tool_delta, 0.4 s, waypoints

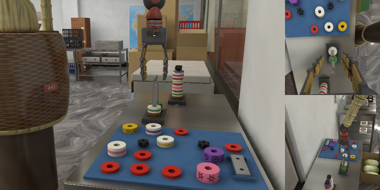R 46 171 991, 1 100 0, -98 1 18, 65. Base. Camera 361, 0 25 97, 100 0 0

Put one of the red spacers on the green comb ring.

R586495491499500500497 B500500500
